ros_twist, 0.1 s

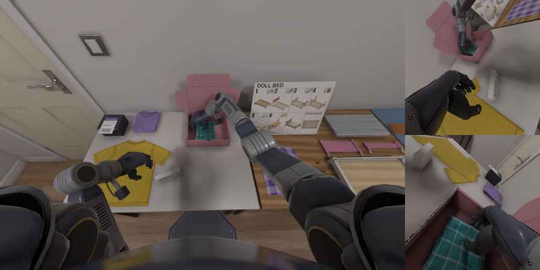R 593 20 823, 0 1 -100, -2 100 1, 39, tips 15 20 124, 21 74 126, 4 74 125, -12 74 122, -28 76 109. L 298 237 933, 0 0 -100, -86 51 0, 39, tips 15 -20 125, 21 -74 126, 4 -74 126, -13 -74 122, -28 -76 110. Base. Head 0 56. Camera 104 1 1486, 56 0 -83, 0 -100 0

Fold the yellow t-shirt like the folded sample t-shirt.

right_twist: {linear: {x: -0.006, y: -0.007, z: 0.124}, angular: {x: 0.07, y: -0.01, z: -0.14}}
right_gripper: {position: 0.043}
right_thumb: {thumb_x: 0.000, thumb_y: 0.000, thumb_z: 0.000}
right_index: {index_x: 0.000, index_y: 0.000, index_z: 0.000}
right_middle: {middle_x: 0.000, middle_y: 0.000, middle_z: 0.000}
right_ring: {ring_x: 0.000, ring_y: 0.000, ring_z: 0.000}
right_little: {little_x: 0.000, little_y: 0.000, little_z: 0.000}
left_twist: {linear: {x: 0.000, y: 0.000, z: 0.000}, angular: {x: 0.00, y: 0.00, z: 0.00}}
left_gripper: {position: 0.039}
left_thumb: {thumb_x: 0.000, thumb_y: 0.000, thumb_z: 0.000}
left_index: {index_x: 0.000, index_y: 0.000, index_z: 0.000}
left_middle: {middle_x: 0.000, middle_y: 0.000, middle_z: 0.000}
left_ring: {ring_x: 0.000, ring_y: 0.000, ring_z: 0.000}
left_little: {little_x: 0.000, little_y: 0.000, little_z: 0.000}
cmd_vel: {linear: {x: 0.000, y: 0.000}, angular: {z: 0.00}}
head: {pan: 0.00, tilt: 0.00}
